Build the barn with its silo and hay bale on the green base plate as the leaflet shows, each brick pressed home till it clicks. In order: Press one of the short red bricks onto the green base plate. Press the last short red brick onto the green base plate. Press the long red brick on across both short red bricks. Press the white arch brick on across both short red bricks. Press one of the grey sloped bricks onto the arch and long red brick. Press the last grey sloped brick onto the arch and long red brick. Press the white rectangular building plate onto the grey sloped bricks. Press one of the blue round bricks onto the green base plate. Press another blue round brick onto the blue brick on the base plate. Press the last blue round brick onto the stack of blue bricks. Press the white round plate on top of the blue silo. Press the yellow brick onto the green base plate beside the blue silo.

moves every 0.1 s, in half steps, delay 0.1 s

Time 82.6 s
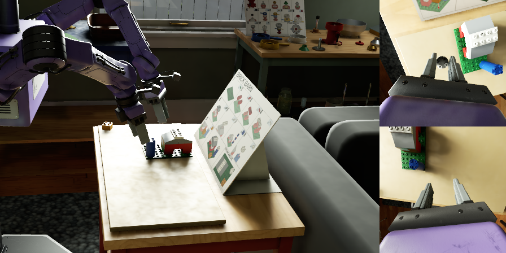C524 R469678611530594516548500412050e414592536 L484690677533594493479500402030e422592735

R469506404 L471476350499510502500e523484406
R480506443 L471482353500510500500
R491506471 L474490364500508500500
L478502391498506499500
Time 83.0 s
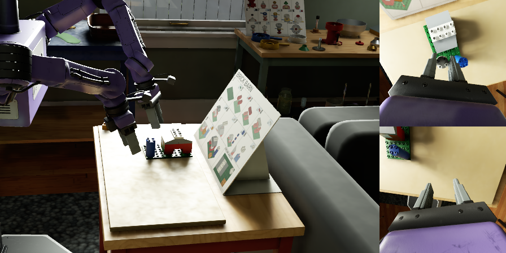C524 R465679599530594517548500412050e403597526 L480686654532594492475500403030e426591719

L484516423
L491522458
L496522480
L498516493500502500500
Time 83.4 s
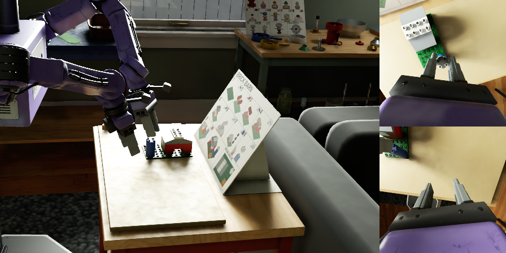C524 R465679598530594516548500412050e403597526 L478688644533594491473500404030e428593712

hold
L500506500
hold
hold
hold
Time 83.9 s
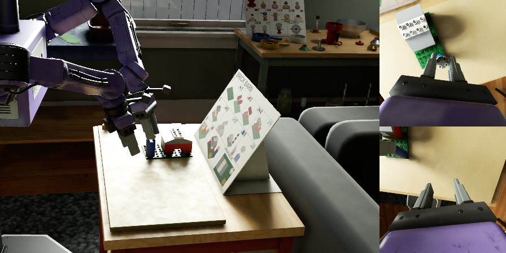C524 R465679598530594516548500412050e403597526 L478689644533594491473500404030e428593712

L497508500500498500500
L497514500
L500516500
L503512500500498500500
L502506501
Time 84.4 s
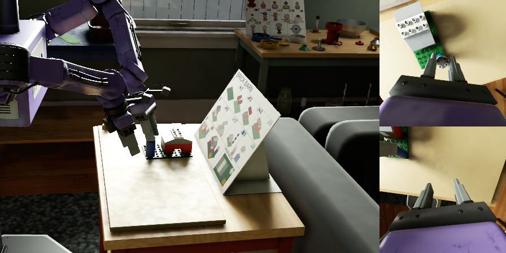C524 R465679598530594516548500412050e403597526 L478691643533594491474500404030e429594711

L499504504
L499506502
L500506500
hold
L502506501
